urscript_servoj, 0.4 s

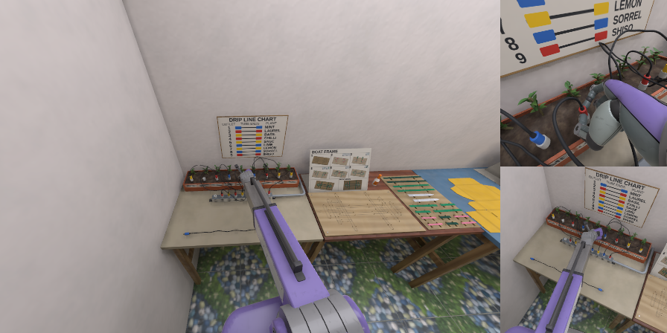R joints -1 77 177 -17 -29 84, 865 24 103, 51 46 -73, 58 -81 -11, 0, tips 18 37 104, 22 60 104, 7 32 69, -8 29 63, -17 31 56. Torso joints 704. Base. Camera 38 152 894, 74 -17 -64, -23 -97 0
servoj([-0.0252, 1.3374, 0.177, -0.2969, -0.4986, 1.4709])
rq_move(255)
set_thumb([0.018, 0.037, 0.104])
set_index([0.022, 0.060, 0.104])
set_middle([0.007, 0.032, 0.069])
set_ring([-0.008, 0.029, 0.063])
set_little([-0.017, 0.031, 0.056])
set_torso([0.704])
set_base([0.000, 0.000, 0.0000])

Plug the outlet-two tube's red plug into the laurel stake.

servoj([-0.0253, 1.3197, 0.182, -0.3067, -0.4832, 1.4825])
set_thumb([0.020, 0.059, 0.088])
set_index([0.023, 0.041, 0.089])
set_middle([0.007, 0.033, 0.070])
set_ring([-0.008, 0.028, 0.062])
set_little([-0.017, 0.031, 0.057])
set_base([0.000, 0.000, -0.0001])
